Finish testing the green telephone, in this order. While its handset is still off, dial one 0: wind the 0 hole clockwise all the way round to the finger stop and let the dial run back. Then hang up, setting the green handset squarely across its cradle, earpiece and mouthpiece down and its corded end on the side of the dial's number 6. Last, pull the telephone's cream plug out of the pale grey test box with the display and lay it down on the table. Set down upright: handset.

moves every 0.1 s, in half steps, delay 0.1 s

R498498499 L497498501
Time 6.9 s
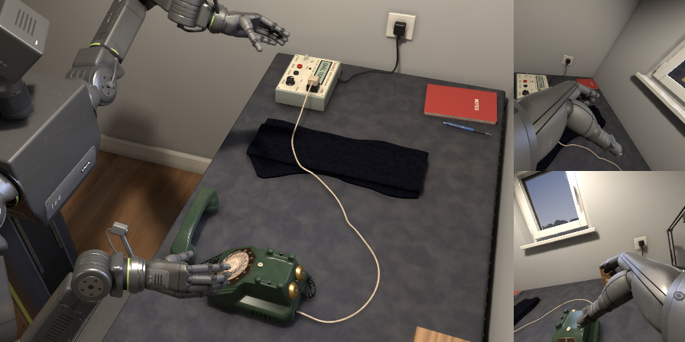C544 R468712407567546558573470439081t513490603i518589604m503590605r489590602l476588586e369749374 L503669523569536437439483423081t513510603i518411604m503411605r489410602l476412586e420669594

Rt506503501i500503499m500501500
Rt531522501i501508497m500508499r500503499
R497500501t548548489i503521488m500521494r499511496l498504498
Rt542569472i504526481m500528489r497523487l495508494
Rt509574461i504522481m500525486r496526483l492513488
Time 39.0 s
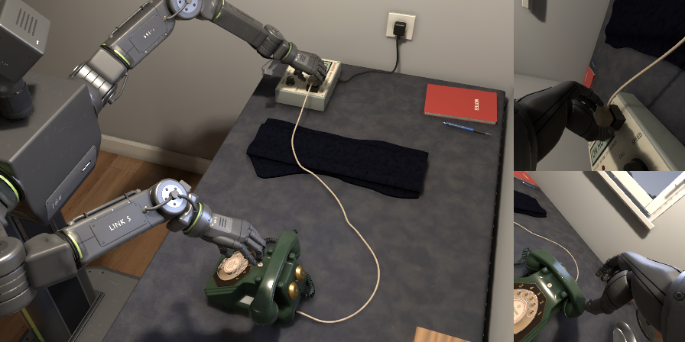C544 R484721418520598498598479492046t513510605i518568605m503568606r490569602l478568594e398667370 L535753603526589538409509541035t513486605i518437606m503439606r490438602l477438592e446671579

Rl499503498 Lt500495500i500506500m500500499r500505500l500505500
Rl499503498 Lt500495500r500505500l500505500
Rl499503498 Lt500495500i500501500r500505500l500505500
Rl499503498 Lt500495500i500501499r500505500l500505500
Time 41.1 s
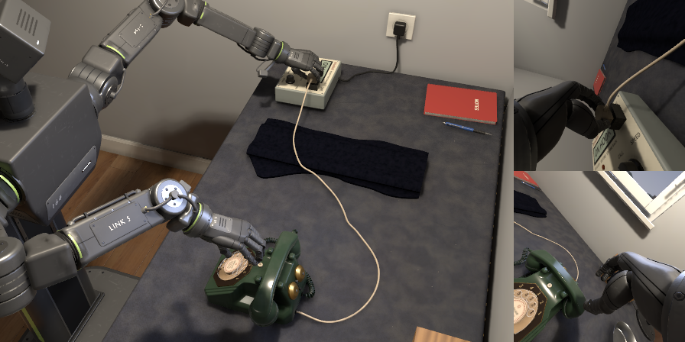C544 R484721419520598498598479492046t513510605i518568605m503568606r490569602l478568594e398667370 L534751604539586533412525539023t513474603i519439606m505438606r489446602l476445592e432682593

Rl499503498 L505488491509502525500
Rl499503498 L505488491511502526500
Rl499503498 L503490490508500518500
Rl499503498
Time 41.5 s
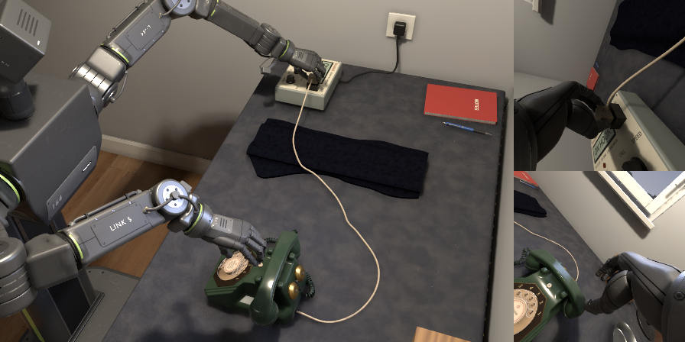C544 R485721418520598498598480492046t513510605i518568605m503568606r490569602l477568594e398667370 L535751604527589537409511541023t514474603i518439606m503439605r489446602l476445592e444670580

Rl499503498
Rl500503498 L497488496
Rl500503498e503494504
Rl499503498
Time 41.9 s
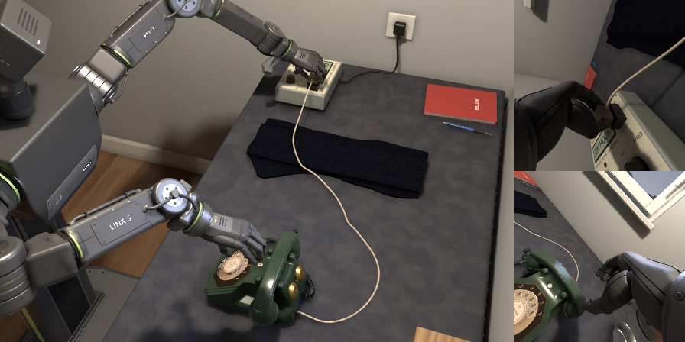C544 R484721419520598498598480492046t513510605i518568605m503568606r490569602l478568593e398667370 L535751604526589538409509540023t513474603i518439606m503439605r489446602l476445592e446669578

Rl499503498
Rl499503498
Rl499503498 L495492497501500503500
Rl499503498 L496494498504500509500
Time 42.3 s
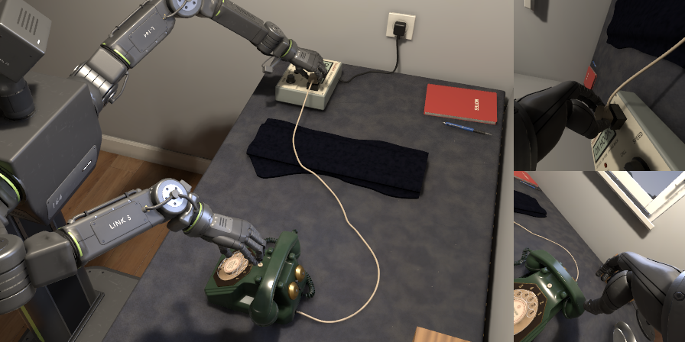C544 R484721419520598498598480492046t513510605i518568605m503568606r490569602l478568594e397666370 L535751604526589538409509541023t513474603i518439606m503439605r489446602l476445592e446669578

Rl499503498 L497494496507500520500
Rl499503498 L500492496513500530500
Rl499503498 L500492496511500529500
Rl499503498 L497492496503500506500
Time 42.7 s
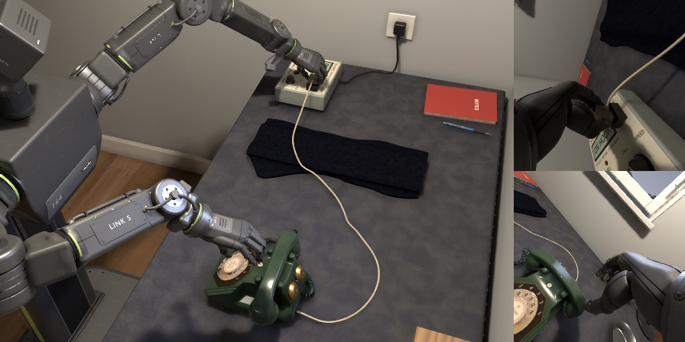C544 R484721418520598498598480492046t513510605i518568606m503568606r490569602l478568594e398666370 L535751603514589543409495541023t515475603i518439606m503439605r489446602l476445592e456667564

R496498500l499503498 L493494501493500480500e455506566
Rl499503498 L486492504485498460500
Rl499503498 L486494504484498455500t504455468
R496498500l499503498 L487494502483500456500
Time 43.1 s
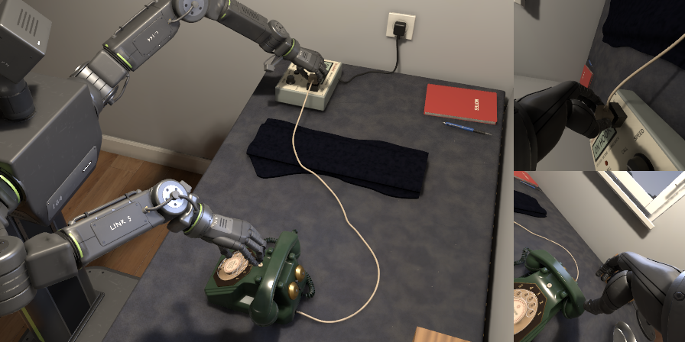C544 R484721418520598498598479492046t513510605i518568605m503568606r490569602l477568594e398666370 L534750604527589538409510540023t515474603i518439606m503439605r489446602l476445592e444670579

Rl499503498 L492496502485500460500
Rl499503498 L496496498492500477500
Rl499503498 L498498495502500501500
Rl500503498 L501494494511500522500
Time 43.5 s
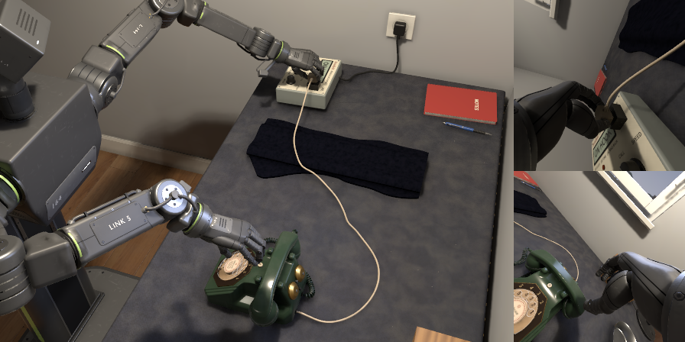C544 R484721419520598498598479492046t513510605i518568605m503568606r490569602l477568594e398666370 L534751604539586533411525539023t513474603i518439606m503438605r489446602l476445592e433681592

Rl500503498 L504492493515502535500
Rl499503498 L507492492517502544500
Rl499503498 L508492490518500546500
Rl499503498 L506492489517500539500e598490367
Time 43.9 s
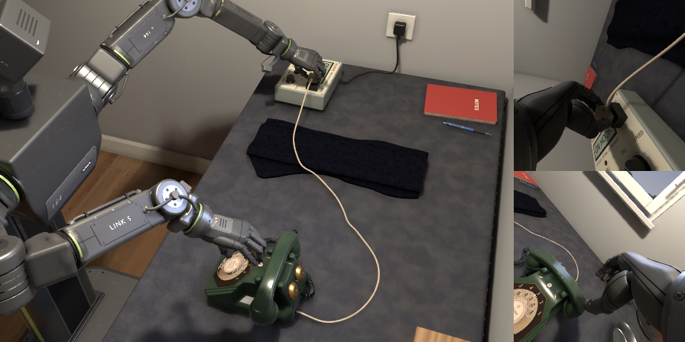C544 R484721418520598498598479492046t513510605i518568605m503568606r490569602l478568594e398666370 L535750604520589540409502541023t514474603i518439606m503439605r489446602l476445592e451667571

Rl499503498 L499494493507498513500e529498459
Rl499503498 L493494501495498484500
Rl499503498 L486492504486498463500
Rl499503498 L486492504484500455500
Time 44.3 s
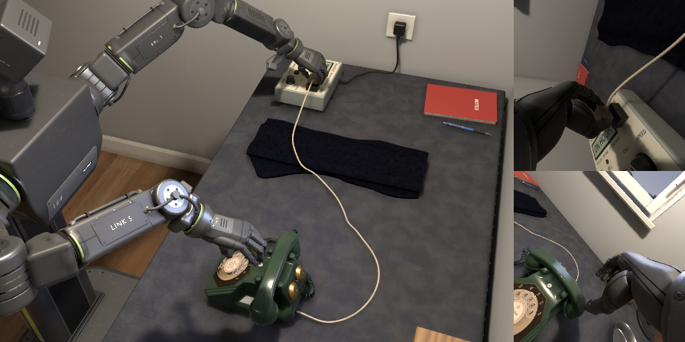C544 R485721418520598498598480492046t513510605i518568605m503568606r490569602l478568594e398666370 L535750604518589541409499541023t514475603i518439606m503439605r489446602l476445592e454667567

Rl499503498 L489496503484500455500
Rl499503498 L492496502485500457500
Rl499503498 L496498495492500477500
Rl499503498 L500500491502500501500
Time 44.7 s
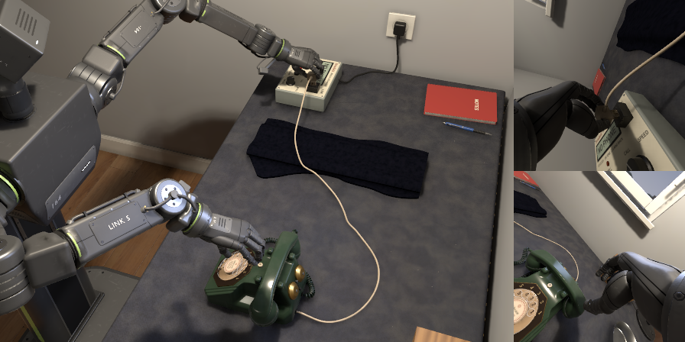C544 R484721419521598498598479492046t513510605i518568605m503568606r490569602l477568594e398667370 L534749605540586533412526539023t513475603i518439606m503439605r489446602l476445592e432681592

Rl499503498 L506498489509502521500
Rl499503498 L506494489511502529500
Rl499503498 L506492489509502525500
Rl499503498 L502492492507500517500
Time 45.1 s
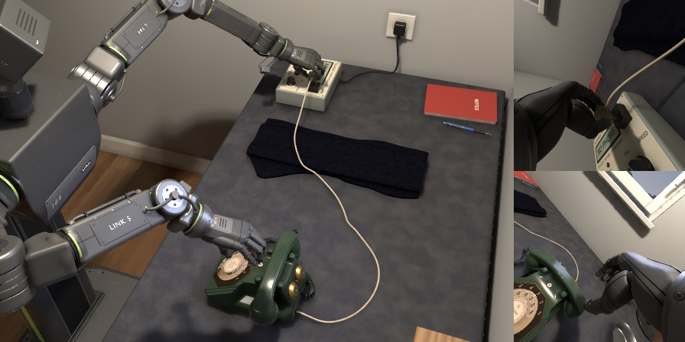C544 R484721418520598498598480492046t513510605i518568606m503568606r490569602l477568594e398667370 L535749604529588537410513541023t512475603i518439606m503439605r489446602l476445592e442670582

Rl500503498 Lt506456470m501520491
Rl500503498 Lt505461477i499533485m501518492
Rl499503498 Lt503467484i499529489m501516494
Rl499503498
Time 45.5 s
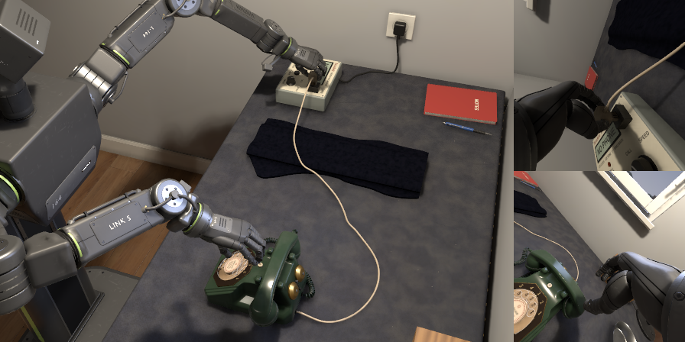C544 R484721419520598498598479492046t513510605i518568605m503568606r490569602l478568593e398666370 L535749603526589538409509541023t511476604i517440606m504439605r489446602l476445592e446668577

Rl499503498 L496498498t504465483m500515494
Rl499503498
Rl499503498 Lt506464481i501527489
Rl499503498
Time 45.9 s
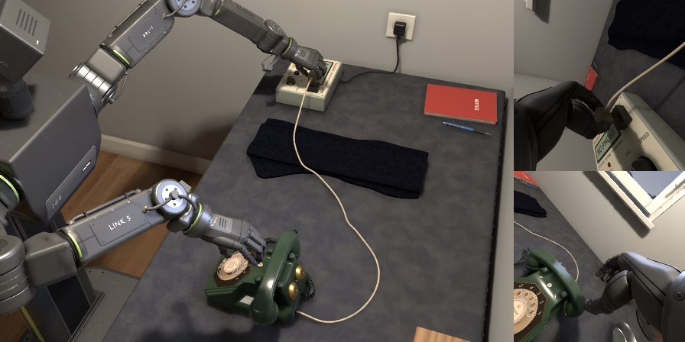C544 R484721418520598498598479492046t513510605i518568605m503568606r490569602l478568594e398666370 L535749603526589538409509541024t510477604i516441605m503440604r489447602l476445592e446668577

Rl499503498 L500484491499504497500
Rl499503498 L505466478499508497500
Rl499503498 L517464448497518494500
Rl499503498 L527480417494528490500
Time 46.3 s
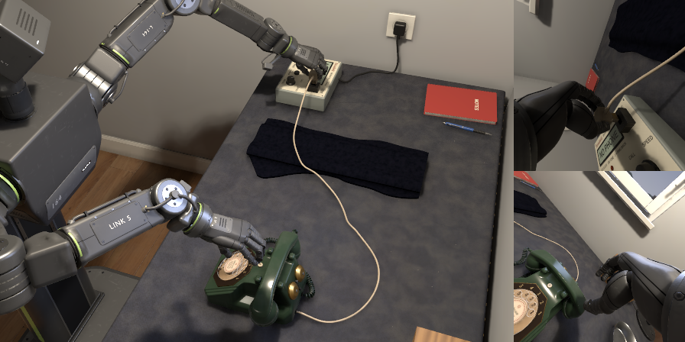C544 R484721419520598498598479492046t513510605i518568605m503568606r490569602l478568594e398666370 L536745600529588537411511544024t511477604i517441606m503440604r489447602l476445592e445666577

Rl499503498 L532516404492534486500
Rl499503498 L531552410492534486500t507462480
Rl499503498 L523580433493528487500t508458475i499530487m501515494
Rl499503498 L514592458496520491500t509454470i499533485m501517493
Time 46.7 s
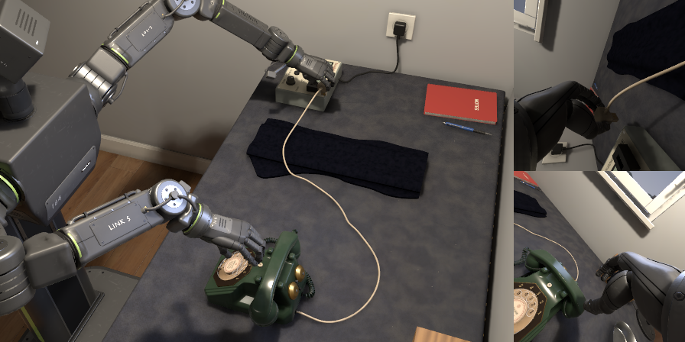C544 R484721418520598498598479492046t513510605i518568605m503568606r490569602l477568594e398667370 L541749587539588528420517557024t511477604i517441606m503440604r489447602l476445592e445671579

Rl499503498 L505586478497514494500t510452466i499534483m500518492
Rl499503498 L500570491
Rl500503498 L497554496i498534483
Rl500503498 L496542498499502497500t510453467
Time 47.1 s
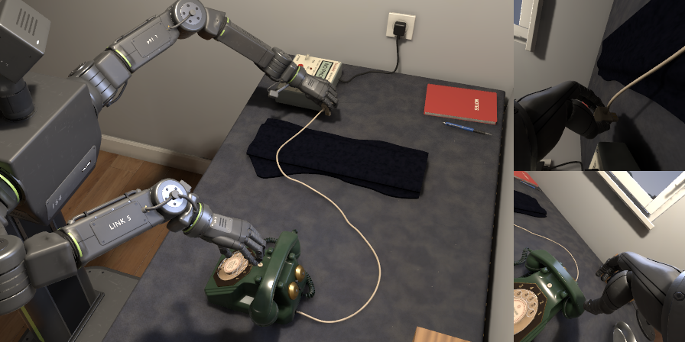C544 R484721418520598498598479492046t513510605i518568605m503568606r490569602l477568594e398667370 L543764582544587523425521563023t511476604i517441606m503440604r489447602l476445592e447687582

Rl499503498 L496528500t509458474i499531486m501516493
Rl499503498 Lt507464481i499526489m501514495
Rl499503498 Lm501513495
Rl499503498
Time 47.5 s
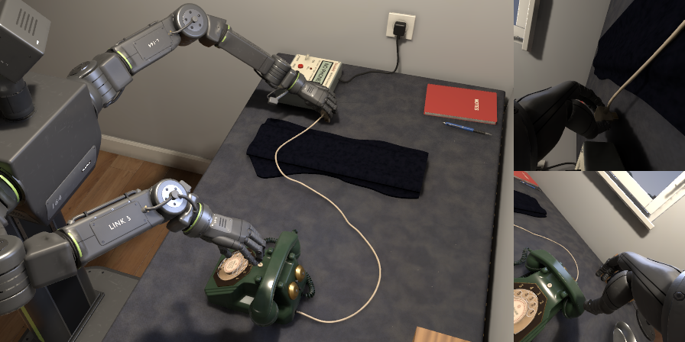C544 R484721418520598498598479492046t513510605i518568605m503568606r490569602l478568594e398666370 L543768583545587523426521563024t512477604i517441605m504440604r489447602l476445592e448690583

Rl499503498
Rl499503498
Rl499503498 Lt504475490i500518494m500509497
Rl499503498 Lt501494498i500504499m500502499
Rl499503498 L496496498t500501500i500499500m500499500r500499500l500499500
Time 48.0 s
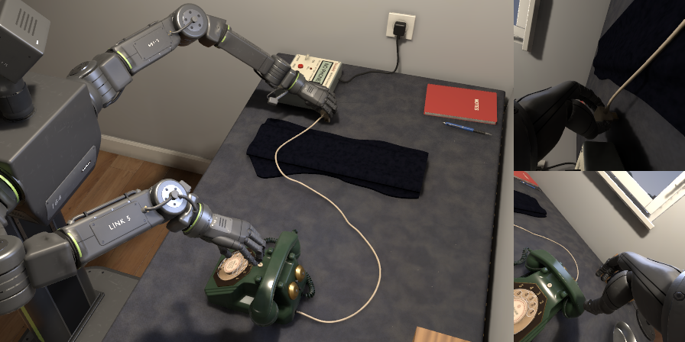C544 R484721418520598498598479492046t513510605i518568605m503568606r490569602l478568594e398667370 L543768583545587523426522563025t512478604i518440605m504439604r489447602l476445592e448690583

Rl499503498 Lt500501500i499499500m500499500r500498500l500498500
Rl499503498 L496494498t500501500i500498500m500498500r500497500l500497500
Rl499503498 L496494498t500501500i500498500m500498500r500497500l500497500
Rl499503498 L491486495t501508500i500494500m500493500r500491500l500491500
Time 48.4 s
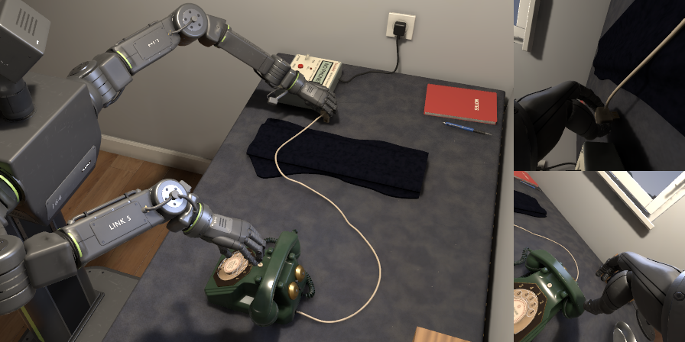C544 R484721418520598498598479492046t513510605i518568605m503568606r490569602l477568594e398667370 L543768582545587523426522563030t512480604i517438606m504437605r489444602l476443592e447690583

Rl499503498 L480464491t501513500i500489500m500488501r500487500l500487500
Rl499503498 L466436486i500492499r500487500l501490500
Rl500503498 L453410486i500497500m500495500l501495500
Rl500503498 L444394490t500502500m500501500l500496500
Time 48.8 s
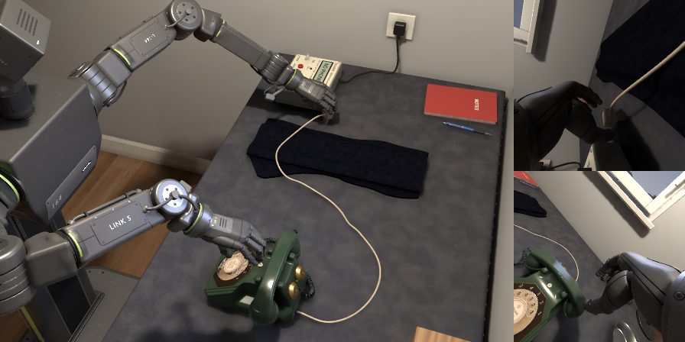C544 R484721419520598498598479492046t513510605i518568605m503568606r490569602l477568594e398667370 L539760581545586523426522563052t513492604i517429605m504426605r489430602l477430592e442684587

Rl499503498 L436386499m499503499
Rl499503498 L437390507m499503500
Rl499503498 L444402510m500502500e456398485
Rl499503498 L456424510e468418480
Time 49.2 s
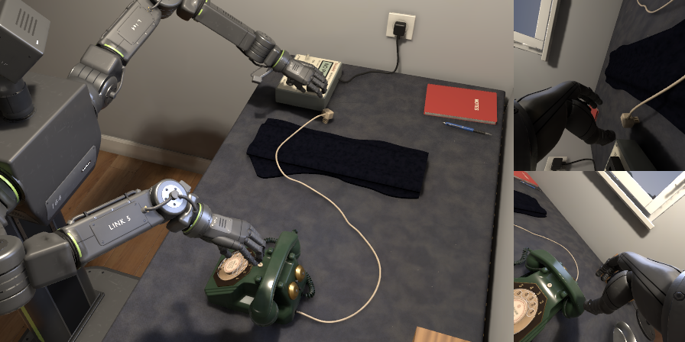C544 R484721418520598498598479492046t513510605i518568605m503568606r490569602l478568594e398667370 L530743581545586523426522564051t512492604i517429606m503429605r489429602l477427592e432669588

Rl499503498 L471452507
Rl499503498
Rl499503498
Rl499503498
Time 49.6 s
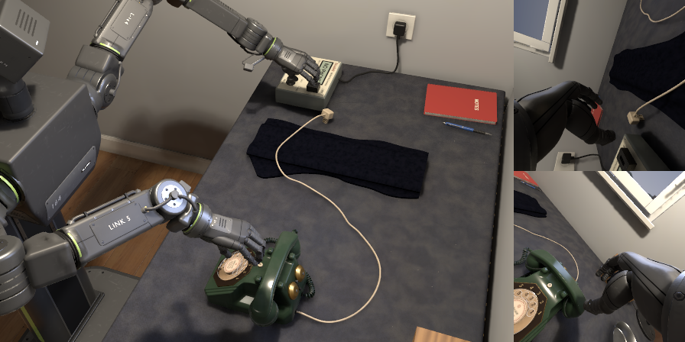C544 R484721418520598498598479492046t513510605i518568605m503568606r490569602l478568594e398667370 L527737582545586523426522563050t512492604i517430606m504429605r489429602l477427592e429662586

Rl499503498
Rl499503498
Rl499503498
Rl499503498
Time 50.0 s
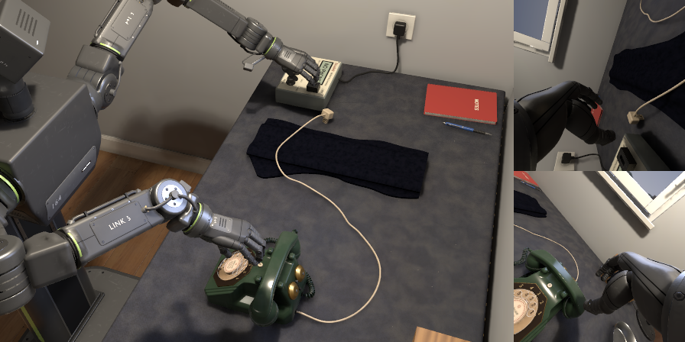C544 R484721418520598498598479492046t513510605i518568605m503568606r490569602l477568594e398667370 L527737582545587523426521563050t512492604i517430606m504429605r489429602l477427592e429662586

Rl499503498
Rl499503498
Rl499503498
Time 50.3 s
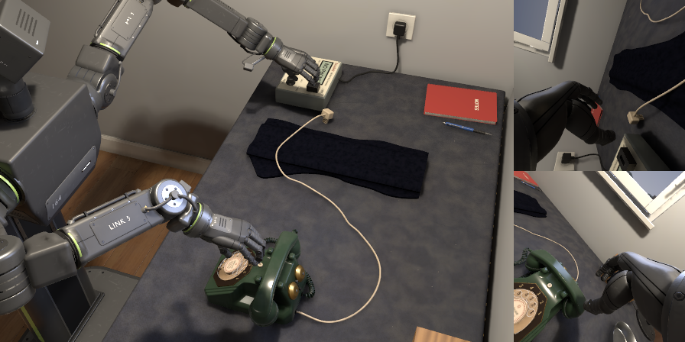C544 R484721418520598498598479492046t513510605i518568605m503568606r490569602l477568594e398667370 L527737582545587523426521563050t512492604i517430606m504429605r489429602l477427592e429662586

Rl500503498
Rl500503498
Rl499503498
Rl499503498
Rl499503498
Rl499503498
Rl499503498
Rl499503498
Rl499503498
Rl499503498
Rl499503498
Rl499503498
Rl499503498
Rl499503498
Rl499503498
Rl499503498
Rl499503498
Rl499503498
Rl500503498
Rl500503498
Rl499503498
Rl499503498
Rl499503498
Rl499503498
done
